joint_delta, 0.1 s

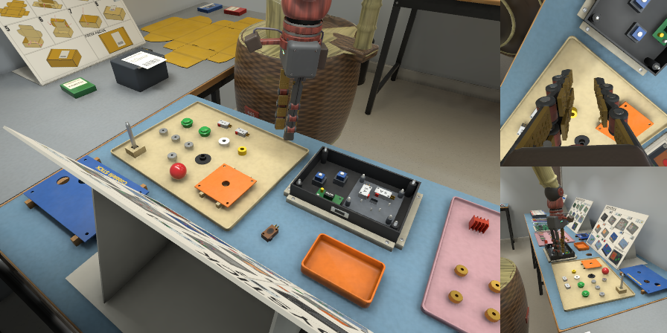R joints -42 -1 35 116 -7 29 -92, 343 261 91, 5 -3 -100, 64 76 1, 28. Torso joints 247. Camera 764 599 457, -51 -55 -66, -72 69 -1

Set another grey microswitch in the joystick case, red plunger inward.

R566472512531476502630500
